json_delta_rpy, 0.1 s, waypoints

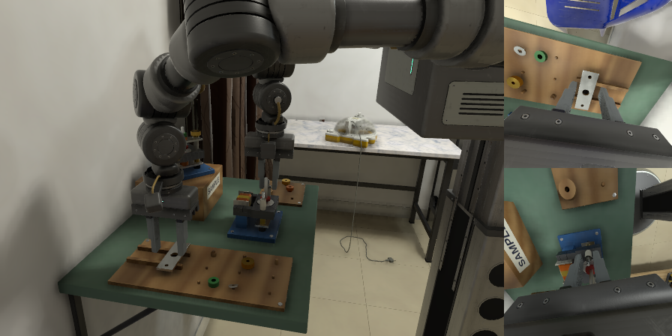R 400 0 98, 0 0 -100, -100 4 0, 19. L 574 231 55, 0 0 -100, 99 -10 0, 42. Base. Camera 365 804 435, 9 -93 -35, -99 -10 2

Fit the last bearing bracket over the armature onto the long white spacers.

{"right": {"position": {"x": -1.0, "y": 0.3, "z": 12.4}, "rotation": {"roll": 0.1, "pitch": -0.1, "yaw": 0.0}}, "left": {"position": {"x": -0.3, "y": -0.3, "z": 0.1}, "rotation": {"roll": 0.1, "pitch": -0.2, "yaw": -0.8}}}
